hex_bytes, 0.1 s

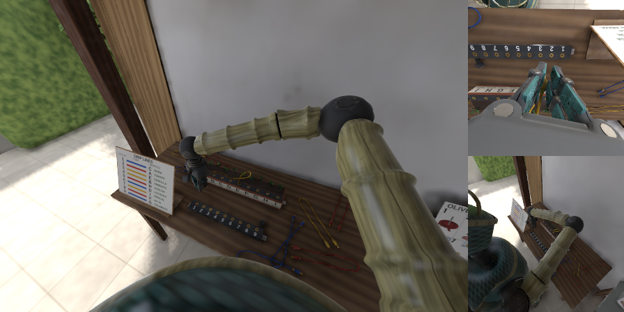R -158 598 467, 1 100 3, -77 -1 64, 12. Base. Head 23 42. Camera 858, 0 66 75, 100 0 0

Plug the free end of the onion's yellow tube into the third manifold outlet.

82B7C89207EF750769FFF800800800800800
